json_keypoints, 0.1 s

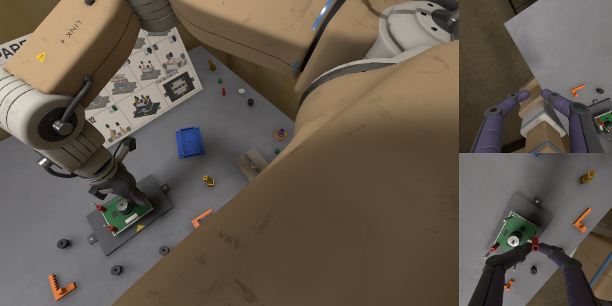R 333 -54 125, -3 1 -100, -96 -27 2, 6, tips 0 -12 146, 0 11 146. L 302 400 216, 0 0 -100, 75 -66 0, 18, tips 0 18 146, 0 -17 146. Base. Head -54 60. Camera 59 -52 619, 29 -41 -87, -81 -59 0
{"right": {"points": [336.4, -54.5, 244.7, 345.8, -50.0, 124.5, 320.6, -57.0, 125.1], "thumb": [0.0, -12.0, 145.5], "index": [0.0, 10.8, 146.2]}, "left": {"points": [302.1, 400.5, 336.4, 316.4, 387.7, 216.4, 287.5, 412.8, 216.4], "thumb": [0.0, 17.5, 146.0], "index": [0.0, -17.4, 146.3]}, "base": [0.0, 0.0, 0.000], "head": [-0.943, 1.046]}

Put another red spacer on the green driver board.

{"right": {"points": [336.5, -55.4, 240.5, 343.0, -51.8, 120.3, 323.7, -57.2, 120.8], "thumb": [0.0, -6.0, 142.9], "index": [0.0, 1.8, 142.6]}, "left": {"points": [302.2, 400.3, 336.4, 316.4, 387.6, 216.4, 287.6, 412.8, 216.4], "thumb": [0.0, 16.7, 145.9]}, "head": [-0.940, 1.045]}
